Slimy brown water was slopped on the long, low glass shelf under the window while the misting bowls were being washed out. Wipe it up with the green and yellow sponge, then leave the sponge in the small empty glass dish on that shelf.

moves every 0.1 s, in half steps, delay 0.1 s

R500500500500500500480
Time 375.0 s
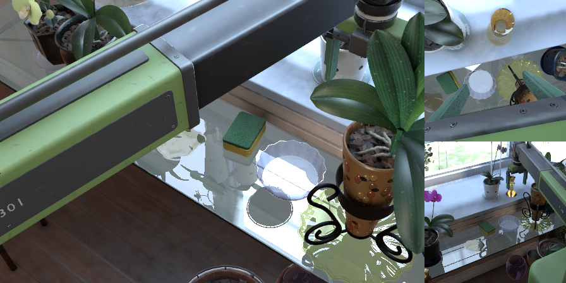C549 R553674427500600500579500439110e533607412

R488500507500498500500
R470500516500496500500
R439500532500494500500
R410500547500490500500
R385500559500488500500
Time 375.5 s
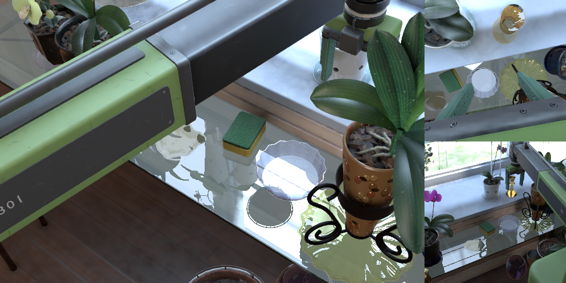C549 R547674430500600500581500441090e530607414

R373500568500486500500
R366500571500484500500
R362500573500484500500
R363500571501484503500
R370500568501486503500
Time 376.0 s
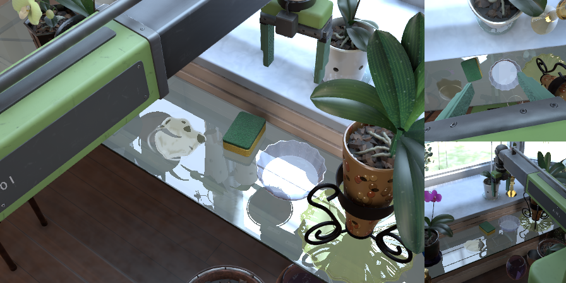C549 R522674444501600500586499449090e507607424

R388500559501488503500
R413500546502490501500
R443500530
hold
hold
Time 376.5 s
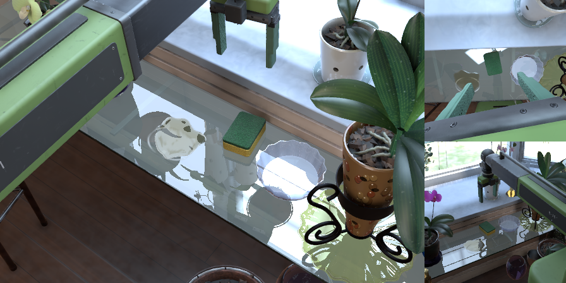C549 R503674453500600500590500456090e489607432

hold
hold
hold
R500504500
R500512500e501512503
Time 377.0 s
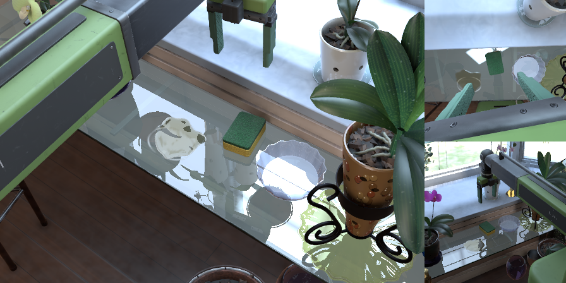C549 R502674454500600500590500456090e488607433

R500526500e501526503
R500540500e501540503
R500556500e501550503
R500568500e501558503
R500574500e501560503
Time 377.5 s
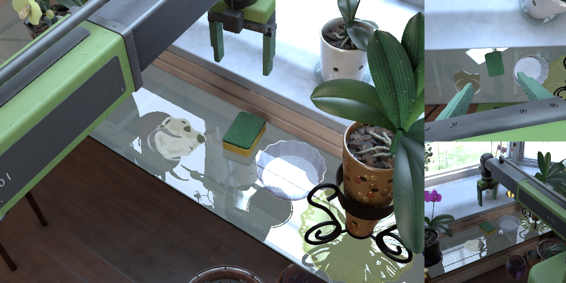C549 R502680454500600500590500456090e488612433

R500576500e501562503
R500574500e501562503
R500572500e501560503
R500574500e501560503
R500574500e501560503
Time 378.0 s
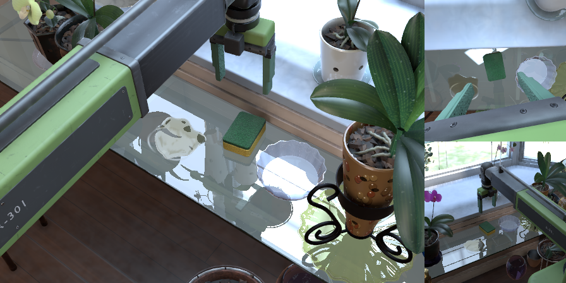C549 R502693454500600500590500456090e488624433

R500574500e501560503
R500574500e501560503
R500574500e501560503
R500574500e501560503
R500572500e501560503
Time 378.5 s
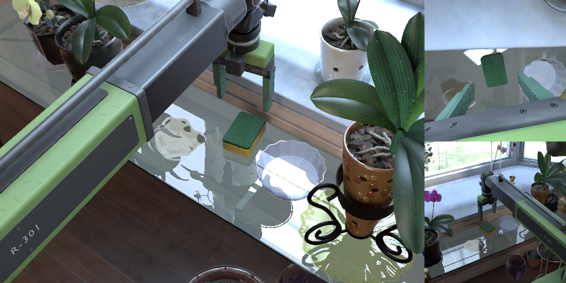C549 R502705454500600500590500456090e488637433

R500570500e501560503
R500564500e501560503
R500552500e501552503
hold
R500514500
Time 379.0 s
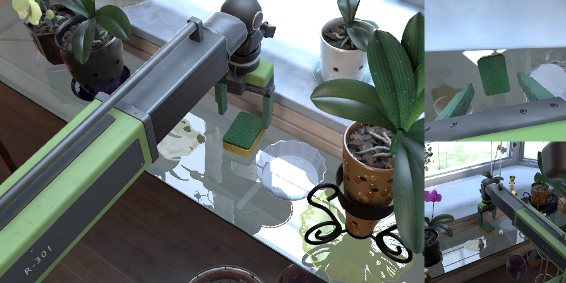C549 R502717454500600500590500456090e488649433

hold
hold
R502502501
R502512501e501514503
R500530500e501530503
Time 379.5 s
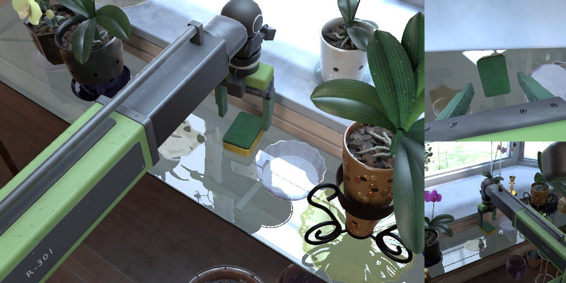C549 R502718454500600500590500456090e488651433

R500548500e499546502
R500560500e499556502
R500558500e501560503
R500546500e501548503
R500528500
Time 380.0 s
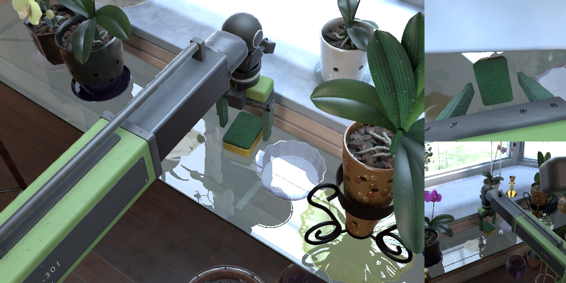C549 R502727454500600500590500456090e488659433

hold
hold
hold
R500500500498500499460
hold
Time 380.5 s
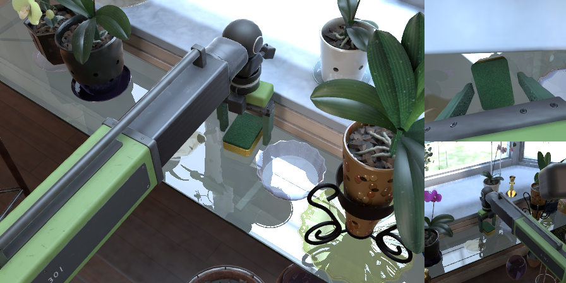C549 R502730454500600500590500456090e488663433

hold
hold
hold
R500500500
hold
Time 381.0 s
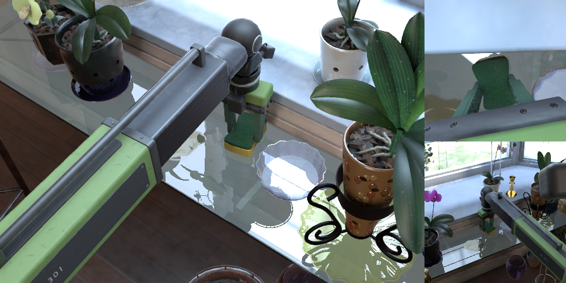C549 R502730454500600500590499456052e488663433

R500500500502500501497
hold
hold
hold
hold
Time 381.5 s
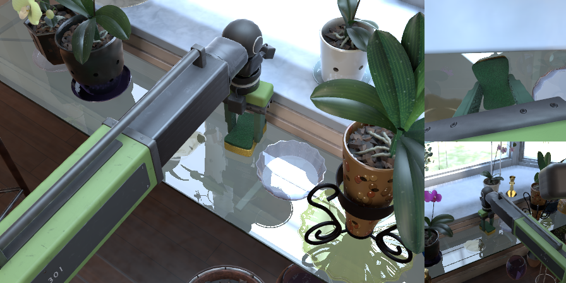C549 R502730454500600500590500456051e488663433

hold
hold
R500504500
R500508500
hold
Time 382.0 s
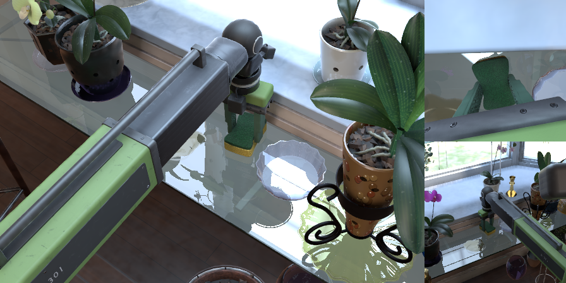C549 R502730454500600500590500456051e488663433

hold
hold
hold
R481500504
R458500506
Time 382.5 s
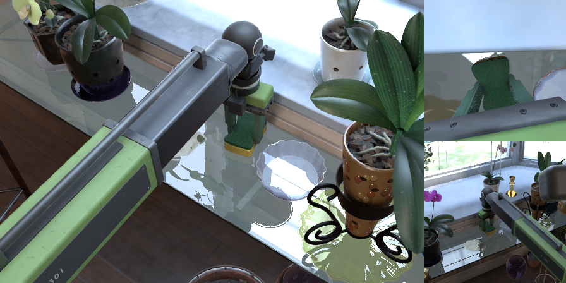C549 R502731454500600500590500456052e488664433

R431500510
R412500514
R404500516
R400500519
R402500522
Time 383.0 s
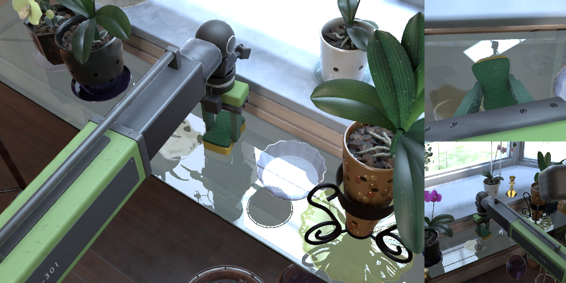C549 R488731456501600500590500456051e477664434

R405500529
R407500537499500502500
R407500540
R410500544
R411500542
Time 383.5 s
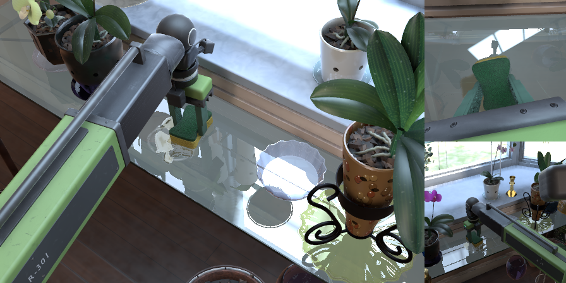C549 R470731462501600500590499456051e461664438

R416500534
R424500518
R436500489
R444500461
R456500438
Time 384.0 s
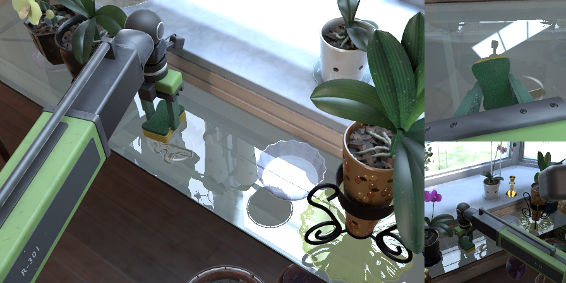C549 R455731465501600500590499456051e447664442

R470500428
R499500432
R528500442
R557500449
R574500452
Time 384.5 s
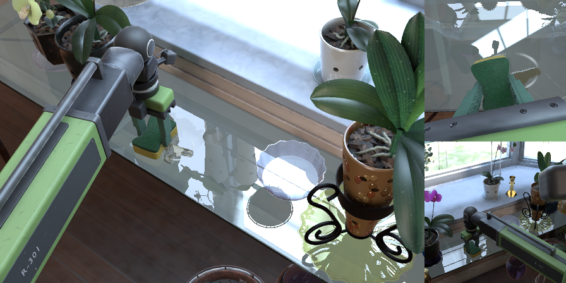C549 R453731453500600500590500456051e444664430

R584500455
R586500456
R577500462
R564500468
R542500479
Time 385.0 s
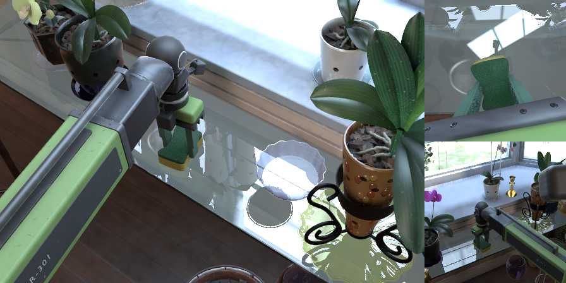C549 R468731445499600500590501456051e456664423

hold
R510500495
hold
hold
hold
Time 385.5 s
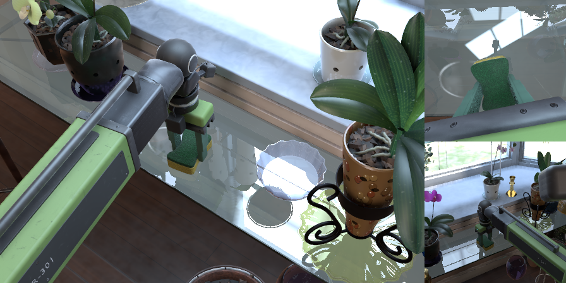C549 R472731443500600500590500456051e461664421

R503496499
R503482499e500482500
R503464499e500464500
R500444500e500450500
R500432500e500442500
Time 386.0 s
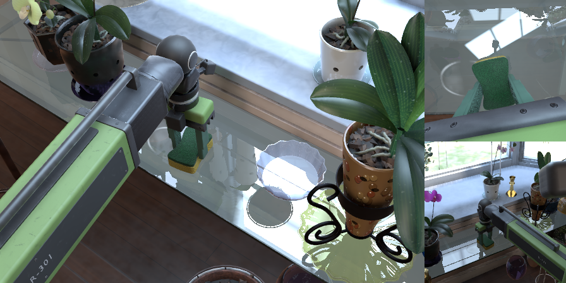C549 R472728443500600500590500456051e461662421

R500430500e500438500
R500436500e500438500
R500450500e500450500
hold
hold
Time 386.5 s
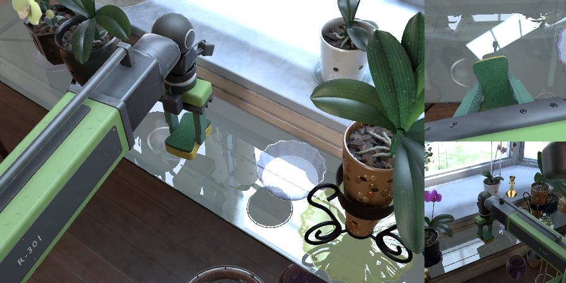C549 R472716443500600500590500456051e461650421

hold
hold
R519500493
R542500487
R576500475
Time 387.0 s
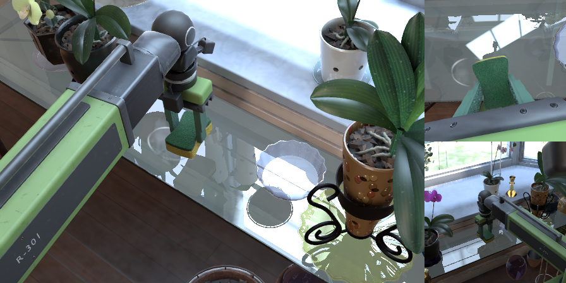C549 R473715443500600500590500456051e461648421

R604500465
R625500457
R638500453
R640500453
R641500451
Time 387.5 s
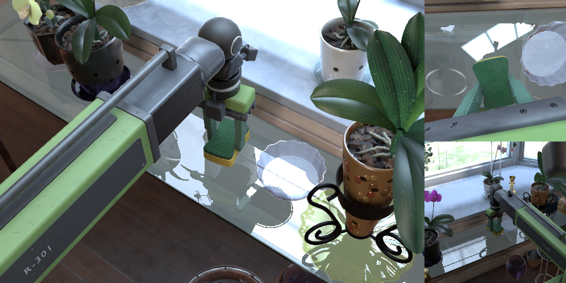C549 R495715435499600500590501456051e478648416

R638500453
R629500455
R604500465
R577500473
R546500484
